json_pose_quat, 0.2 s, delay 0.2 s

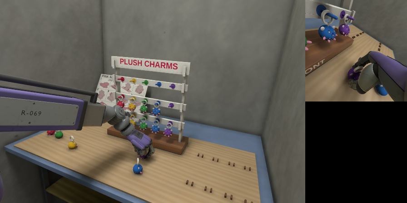R 652 -120 33, 22 5 -98, 24 -97 0, 31, tips 15 24 122, 24 70 123, 7 70 123, -8 28 66, -17 31 57. Base. Camera 16 -500 515, 84 46 -30, 49 -87 4
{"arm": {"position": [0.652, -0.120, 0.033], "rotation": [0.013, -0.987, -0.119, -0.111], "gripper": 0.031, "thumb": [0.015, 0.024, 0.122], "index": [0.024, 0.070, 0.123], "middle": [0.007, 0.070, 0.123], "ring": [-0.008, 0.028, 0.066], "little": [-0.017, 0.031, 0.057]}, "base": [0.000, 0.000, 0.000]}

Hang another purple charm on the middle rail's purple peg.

{"arm": {"position": [0.652, -0.121, 0.032], "rotation": [0.018, -0.981, -0.158, -0.110], "gripper": 0.016, "thumb": [0.017, 0.037, 0.119], "index": [0.023, 0.063, 0.122], "middle": [0.006, 0.064, 0.121], "ring": [-0.008, 0.029, 0.063]}}
